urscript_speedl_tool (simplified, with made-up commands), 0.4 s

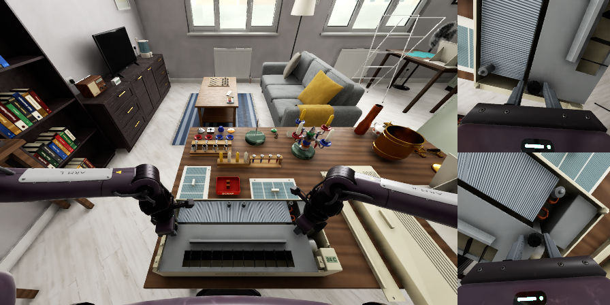R 277 620 212, -1 100 0, 80 0 59, 40. L -211 620 213, 0 100 -1, 18 -1 -98, 40. Base. Head 0 45. Camera 753, 0 71 70, 100 0 0

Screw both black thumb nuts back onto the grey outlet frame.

right: speedl(in_tool([0.000, 0.002, 0.001, 0.02, 0.00, -1.98]), a=5)
right: rq_move(162)
left: speedl(in_tool([0.000, 0.002, 0.000, 0.00, 0.01, -1.98]), a=5)
left: rq_move(163)
set_base([0.000, 0.000, 0.000])
set_head([0.00, 0.00])
